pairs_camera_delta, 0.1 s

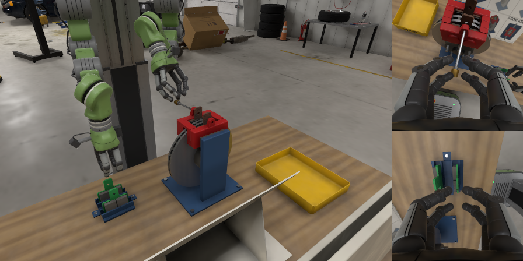R -268 117 795, 0 86 51, -56 -42 71, 17, tips 18 -16 146, 18 16 146, -18 17 146, -18 -17 146. L -65 -122 863, 39 92 1, -69 30 -66, 15, tips 18 16 147, 18 -16 147, -18 -16 147, -18 15 147. Base. Camera 640, 0 -86 -51

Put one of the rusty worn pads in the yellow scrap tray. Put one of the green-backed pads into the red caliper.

R: position x=+0 y=+0 z=+0 grip=+1 thumb thumb_x=+0 thumb_y=+0 thumb_z=+0 index index_x=+0 index_y=+0 index_z=+0 middle middle_x=+0 middle_y=+0 middle_z=+0 ring ring_x=+0 ring_y=+0 ring_z=+0 | L: position x=+8 y=+1 z=-23 rotation rx=-1.5 ry=-14.6 rz=-1.9 grip=+1 thumb thumb_x=+0 thumb_y=+0 thumb_z=+0 index index_x=+0 index_y=+0 index_z=+0 middle middle_x=+0 middle_y=+0 middle_z=+0 ring ring_x=+0 ring_y=+0 ring_z=+0 | base forward=+0 left=+0 turn_left=+0.0
